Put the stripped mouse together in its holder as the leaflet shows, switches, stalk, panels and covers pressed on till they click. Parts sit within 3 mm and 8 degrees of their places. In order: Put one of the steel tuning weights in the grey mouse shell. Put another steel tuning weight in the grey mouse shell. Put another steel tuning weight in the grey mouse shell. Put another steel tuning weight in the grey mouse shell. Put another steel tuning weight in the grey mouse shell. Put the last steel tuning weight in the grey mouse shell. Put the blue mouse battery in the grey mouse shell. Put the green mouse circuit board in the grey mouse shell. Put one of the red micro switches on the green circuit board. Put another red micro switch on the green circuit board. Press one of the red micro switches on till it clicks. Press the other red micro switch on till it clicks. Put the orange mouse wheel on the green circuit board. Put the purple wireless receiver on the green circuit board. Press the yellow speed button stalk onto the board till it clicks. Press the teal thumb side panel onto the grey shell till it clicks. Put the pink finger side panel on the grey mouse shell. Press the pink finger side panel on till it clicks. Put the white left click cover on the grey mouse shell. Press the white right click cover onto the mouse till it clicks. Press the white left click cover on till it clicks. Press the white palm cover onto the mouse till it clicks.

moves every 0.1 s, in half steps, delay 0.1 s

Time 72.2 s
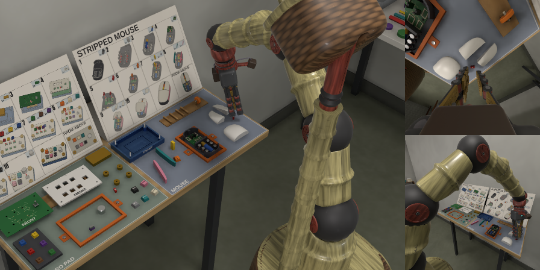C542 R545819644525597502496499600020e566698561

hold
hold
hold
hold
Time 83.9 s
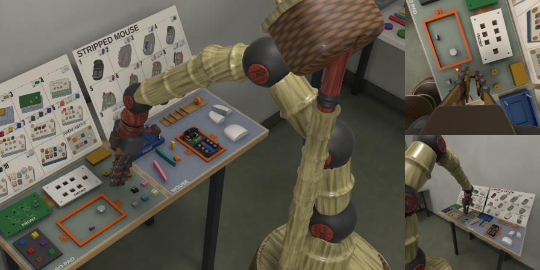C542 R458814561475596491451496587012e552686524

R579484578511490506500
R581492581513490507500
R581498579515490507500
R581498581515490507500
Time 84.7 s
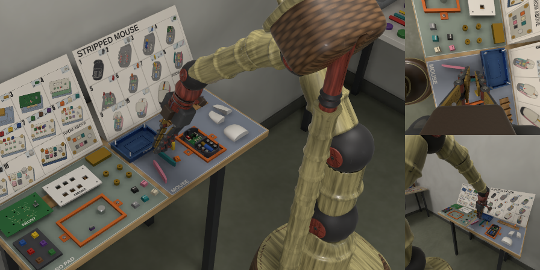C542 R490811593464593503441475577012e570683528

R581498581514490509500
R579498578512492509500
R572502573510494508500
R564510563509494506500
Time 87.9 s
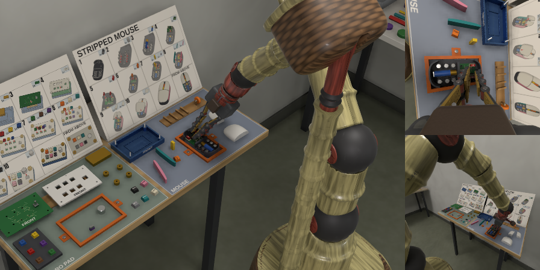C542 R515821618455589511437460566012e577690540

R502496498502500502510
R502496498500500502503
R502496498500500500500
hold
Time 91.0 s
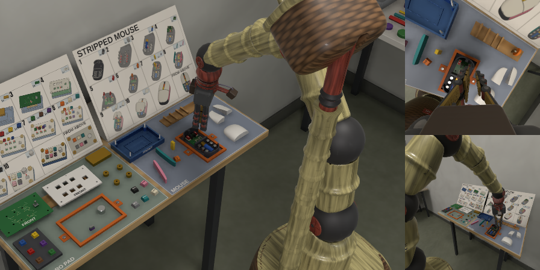C542 R517815621498599512540490591015e566686541

R504514499480572500500
R504516499485552501500
R504516499491528502500
R502508498498512502500
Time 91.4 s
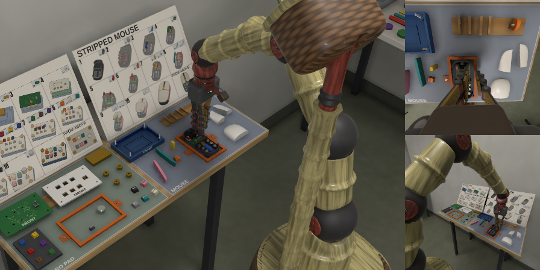C542 R517819621500600501571499570015e564690547

hold
hold
hold
hold
R502502500
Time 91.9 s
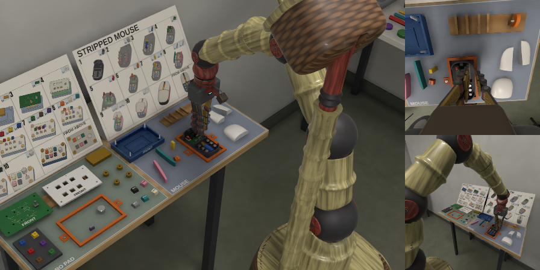C542 R517819621500600501572499569015e564690547

R502504500
R502506500
R502504500
R502506498
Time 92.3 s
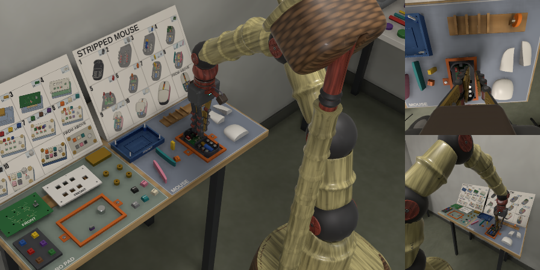C542 R517821621500600501572499569015e563691548

R502506498
R502506498
R502510498
R502512498
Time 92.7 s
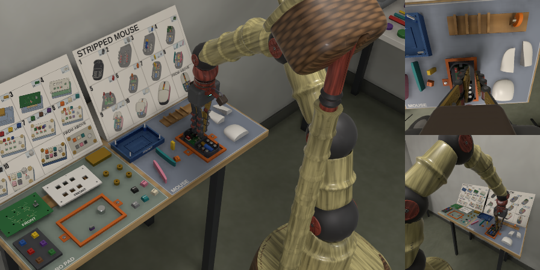C542 R517821621500600501572499569015e563691548

R502516498
R502518498498500500500
R504520499
R504520501
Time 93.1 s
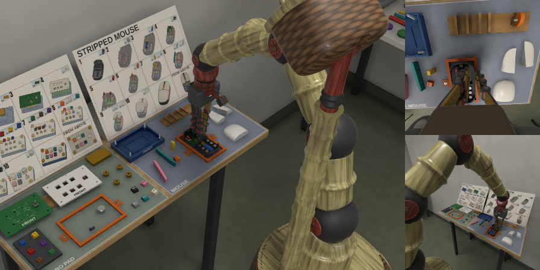C542 R517822621499600501572500569015e563691549

hold
hold
R504510499
R506502499
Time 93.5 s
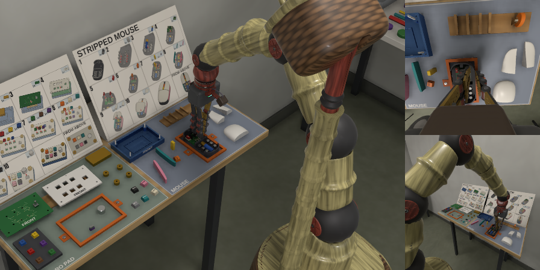C542 R517822621498600501572501569015e563692549

R506496499
R505488497
R503478497
R499466494
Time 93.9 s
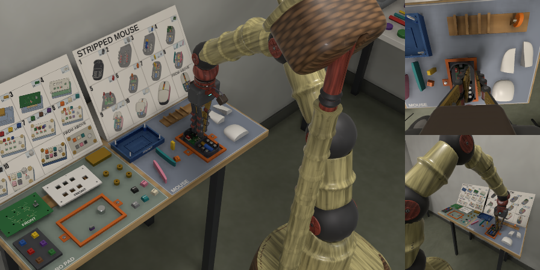C542 R517820621500600500572500569015e563691548

R485458486
R466460476
R452476467
R446496466
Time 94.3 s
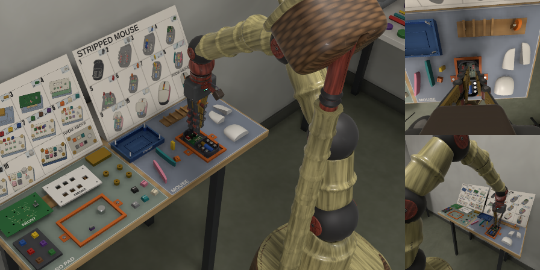C542 R511814617500600501572500569015e562688543

R457514470
R472524480
R488524491
R497518497
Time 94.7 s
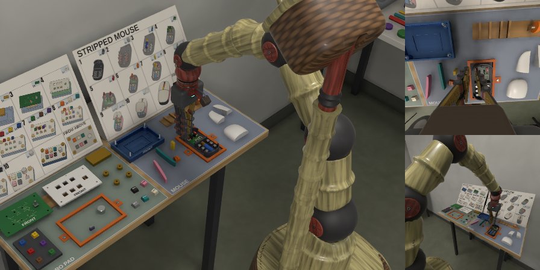C542 R504818612500600501572499569015e558690544

hold
R504500499
hold
hold
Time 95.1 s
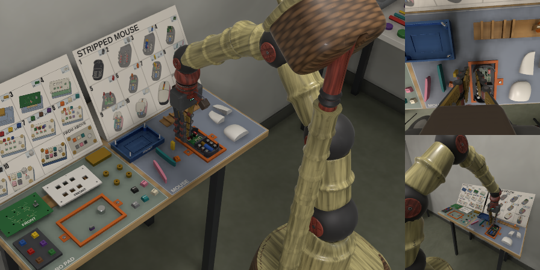C542 R504819612500600501572500569015e558691544

hold
R502500500
R502504500
R502506500
R502506500
R502506498
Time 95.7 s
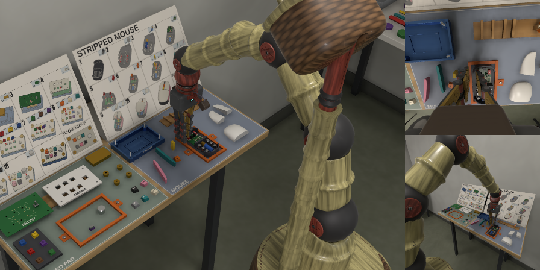C542 R504821613500600501572500569015e558691545

R502506498
R502506498
R502510498
R502512498
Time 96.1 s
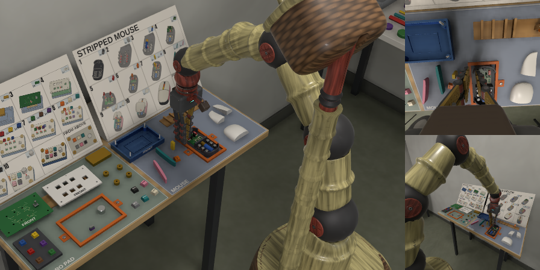C542 R504821613500600501572500569015e557691545

R502516498
R502518498
R502520498
hold
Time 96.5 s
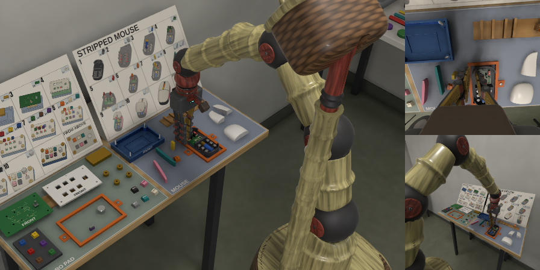C542 R504822613500600501572499569015e557692545

R501518496
hold
hold
R501510496
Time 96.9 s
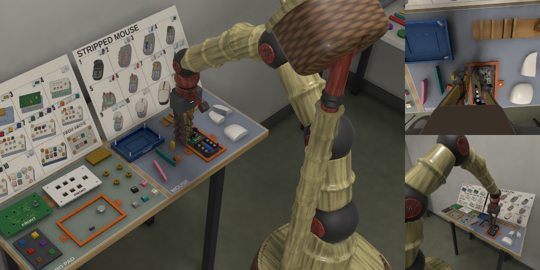C542 R504822613500600502572499569015e557692545

R501502496
R501496496
R503488497
R504474499
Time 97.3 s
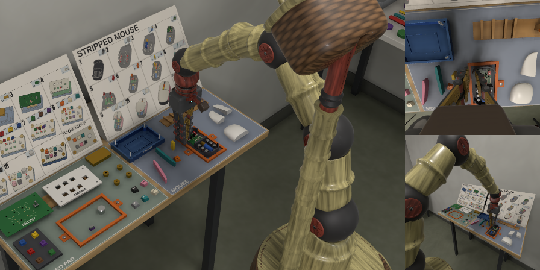C542 R504822613500600501572499569015e557692545

R505462507500498502503
R509456535
R517460565500500500500
R523474593
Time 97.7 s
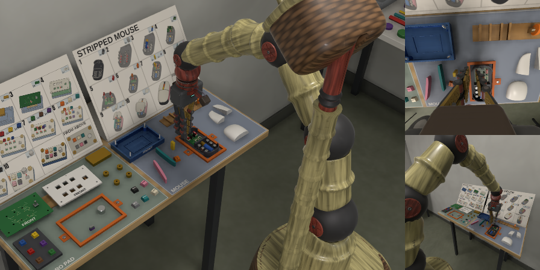C542 R505815617500600501572500570015e559691546

R524486607
R525496614
R525496614
R526498606
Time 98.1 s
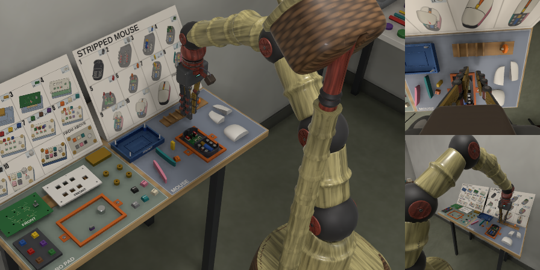C542 R509813639500600500572500570018e558698559

R524496595
R520502578
R514506560
R509512535
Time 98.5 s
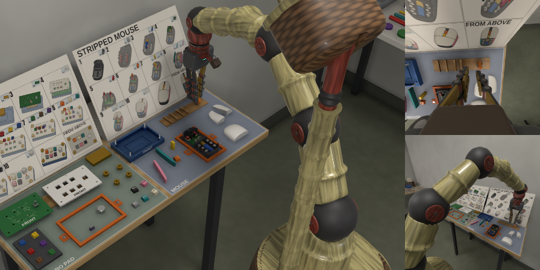C542 R514813657500600500572500570018e558706570

R503514515
hold
R500502498
hold
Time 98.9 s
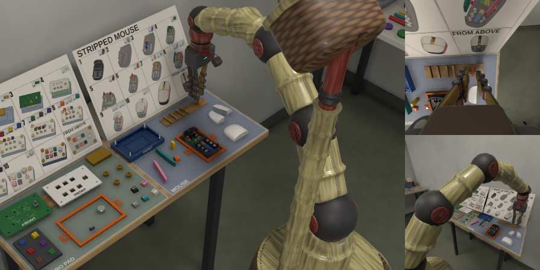C542 R514816660500600500572500570018e558708572

hold
hold
R501504496
R501512496
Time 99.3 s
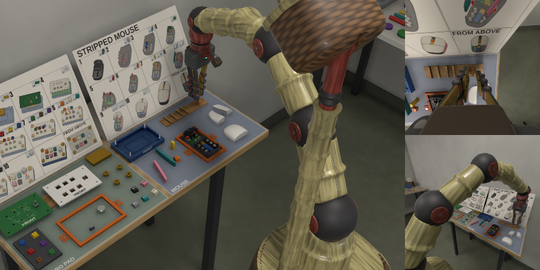C542 R514816660500600501572499570018e558708572

R503514497
R502510498
hold
hold
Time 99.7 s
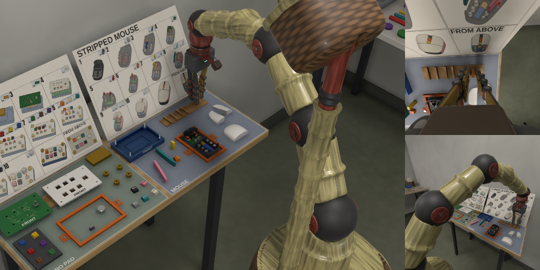C542 R514819660500600501572500570018e558709572

R500496498502500500482
hold
hold
hold
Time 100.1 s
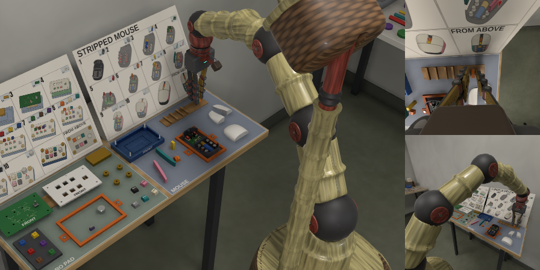C542 R514819660500600501572499570018e558709572

hold
hold
hold
hold
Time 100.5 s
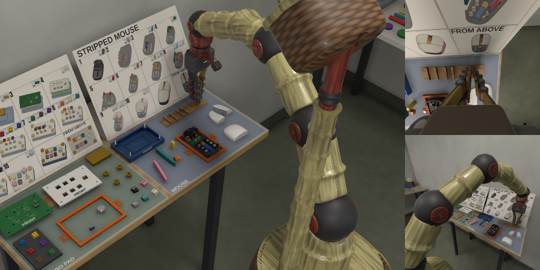C542 R514819660500600501572499570007e558709572

hold
hold
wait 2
R502482498
R501466494
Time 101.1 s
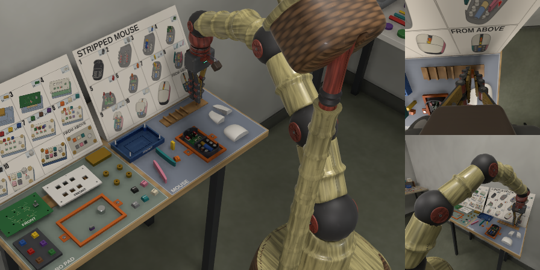C542 R514819660500600501572499570007e558708572

R500454471
R498460444
R494472413500498500500
R492486394
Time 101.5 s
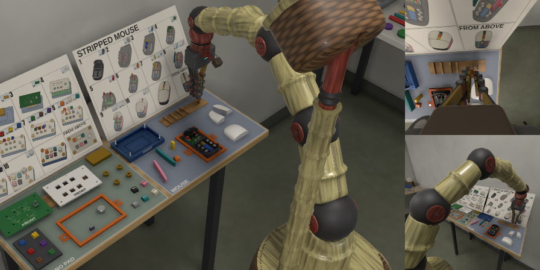C542 R514812653500600502572499570007e560700563

R492496386498496500500
R491498388
R494498396
R495500409498498500500
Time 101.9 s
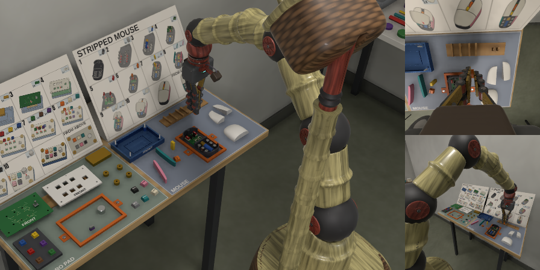C542 R512811631500600502570499571007e562691549

R497508428
R499518449
R500522473
R502520490
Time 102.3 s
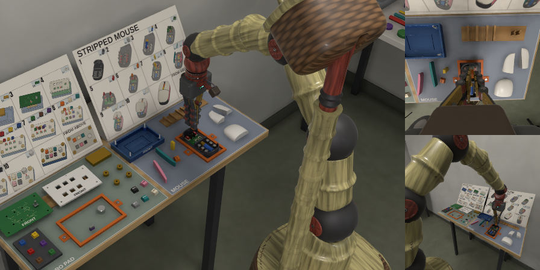C542 R511814617500600502570499572007e562689544

R502510500
hold
R502496498
hold
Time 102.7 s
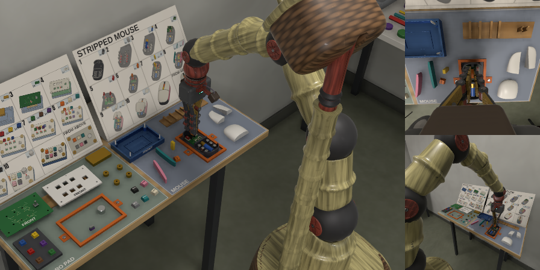C542 R511816617500600501570499572007e562689544

hold
R502502500
R502506500498500502500
R502508500
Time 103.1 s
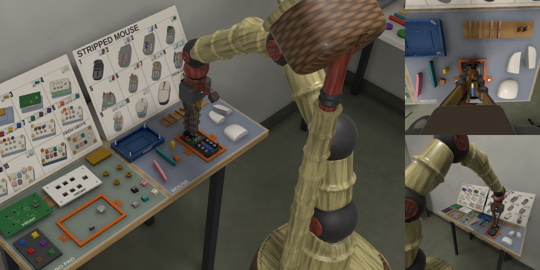C542 R510817617500600501570499572007e561690545

R502506500
R502504498
R504502499
R504502499
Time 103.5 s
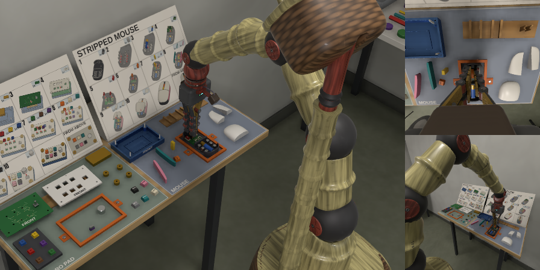C542 R510819617500600500570500572007e561690546

R502502500
hold
hold
hold
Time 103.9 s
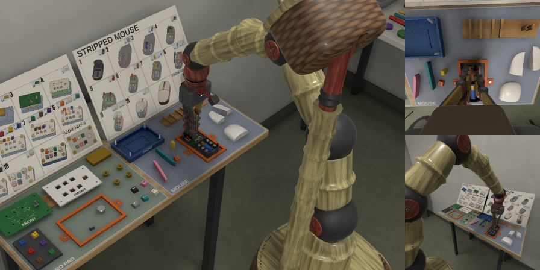C542 R510819617500600500570500572007e561691546

R502496498502500500510
R502496498500500500505
Re494494511
hold
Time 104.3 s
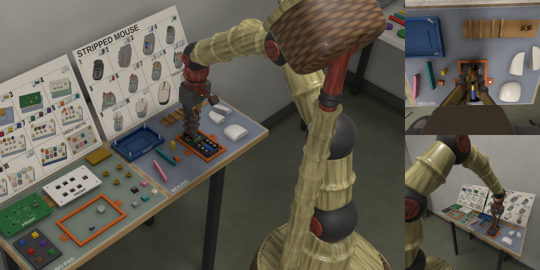C542 R510819617500600500570500572012e561690546

hold
hold
hold
hold
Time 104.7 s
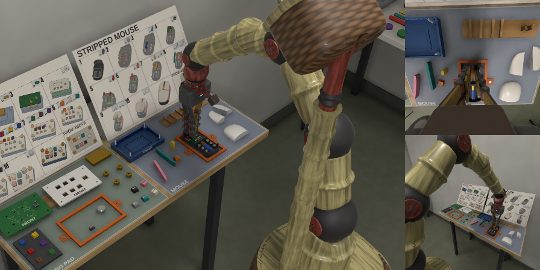C542 R510819617500600500570500572012e561690546

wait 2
R502488500
R502476500
R502456500
R505446497
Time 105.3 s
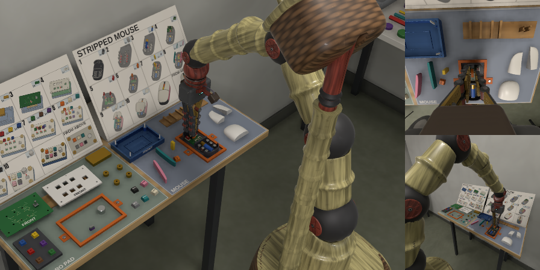C542 R510815617500600500570500572012e561689545

R502458498
hold
R502498500
hold
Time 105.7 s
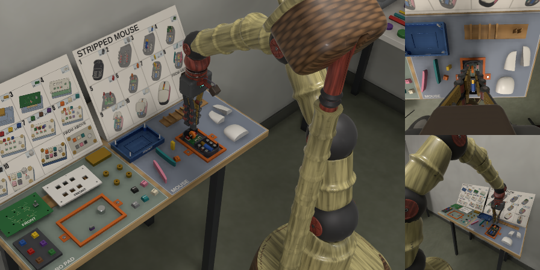C542 R510811617500600500570500572012e563687543

hold
hold
hold
hold
hold
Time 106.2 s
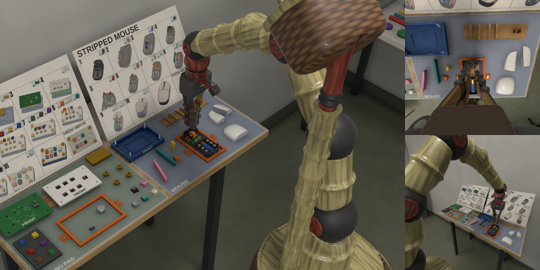C542 R511810617500600500570500572012e563687543

R504496499 B499504500
B497515500
B495530500
B493542500
B492545500
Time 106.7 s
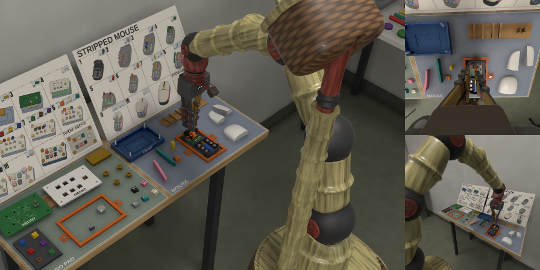C542 R506810612499600500570501572012e556687536

B493539500
B495525500
R507498506
hold
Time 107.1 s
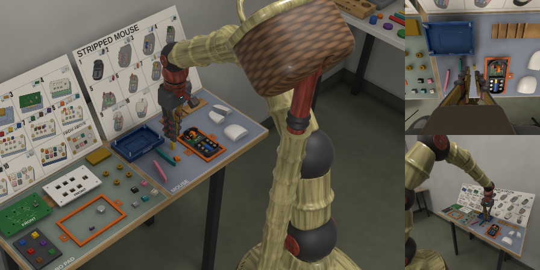C542 R495810601500600501570500572012e548687528

hold
hold
hold
hold
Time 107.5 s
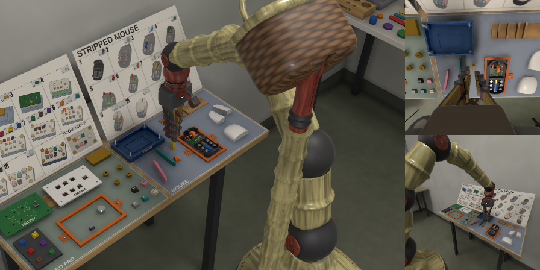C542 R496810602500600500570500572012e548687528

hold
hold
R493496486502506502503
R482496470503512503500
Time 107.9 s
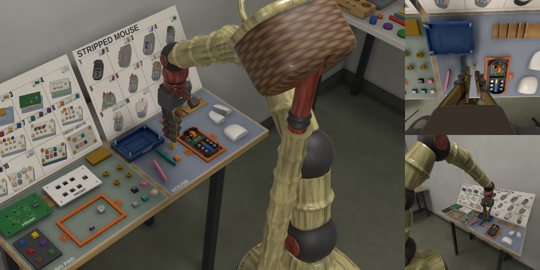C542 R495810602500600500570500572012e548687527

R469496446505520503500
R457496431507530506500
R446498417510542508500
R440498407512550509500
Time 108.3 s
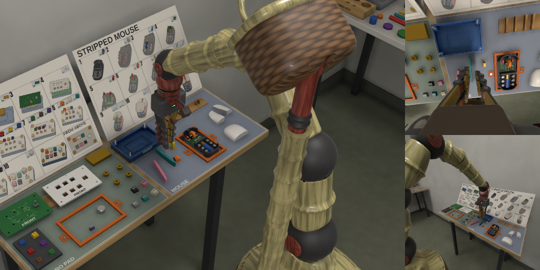C542 R488810591497600505581500559015e548684519

R437498403515556507500
R439496405517562508500
R440498407519564506500
R442498410519564506500
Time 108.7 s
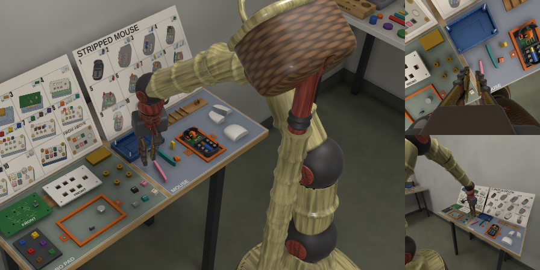C542 R475811572497598518597499522015e545682507

R440498407518566504500
R440498407518568500500
R439496405519566498500
R439498405519564496500
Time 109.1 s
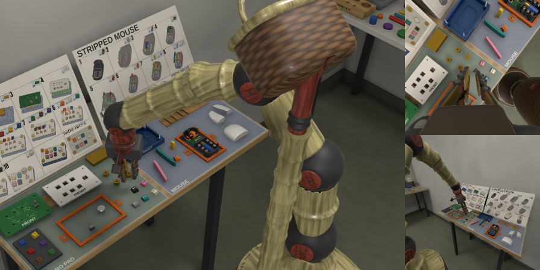C542 R462811553507595530597500477015e535685499

R439498403517562496500
R441498403516560493500
R446504411512552492500
R452512420508544491500
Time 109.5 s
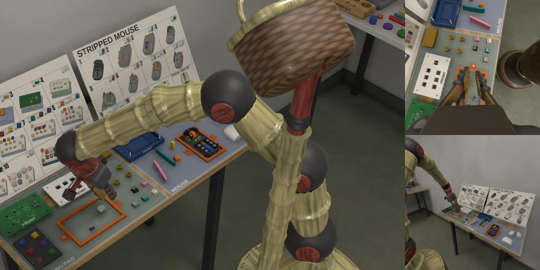C542 R449811533525590535580501440015e518694492

R466524439505534495500
R476532458505524497500
R492532480502514498500
R497524493
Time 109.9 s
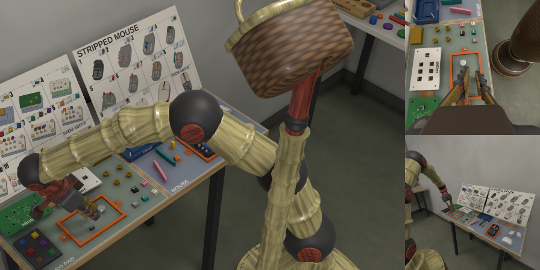C542 R442816522536587533565501424015e506702490

R502512498498502500500
hold
hold
R502496500
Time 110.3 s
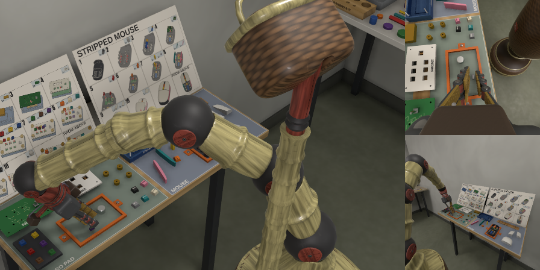C542 R442819522537587532564501423015e505703490

hold
hold
R502506498500502502500
R502516498498502502500
R502516500
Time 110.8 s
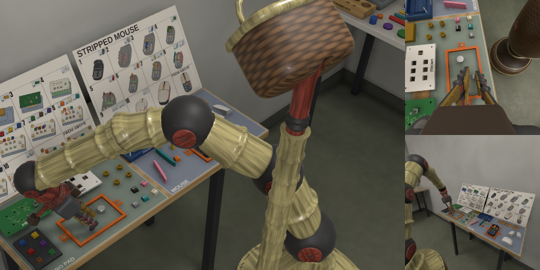C542 R442821521537588531563500422015e505704490

R502508500
R502502500500500502500
R504498499
hold
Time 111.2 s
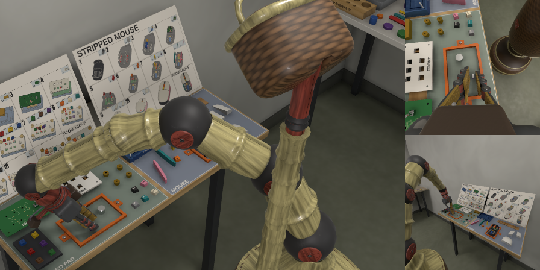C542 R442823522537588530563500422015e504704491

R502496500500500500485
hold
hold
hold
